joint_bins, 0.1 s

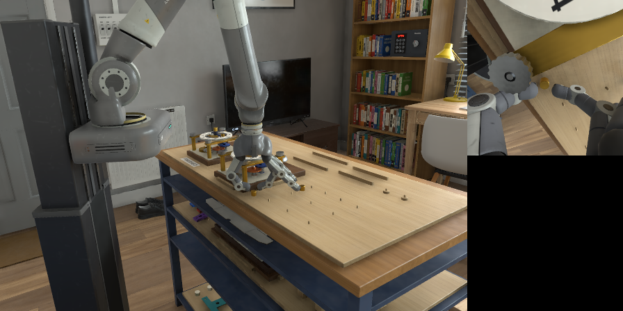R joints -14 32 -1 137 -1 13 6, 403 82 34, 0 0 -100, 100 2 0, 20, tips 0 -23 158, 30 124 157, 0 20 160, -30 123 158. Torso joints 835. Base. Camera 357 -942 461, -1 95 -30, 100 -1 -5

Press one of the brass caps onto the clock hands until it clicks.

128 129 128 128 128 126 128 21 128 128 128 128 128 128 128 127 128 128 128 128 128 128 128 128
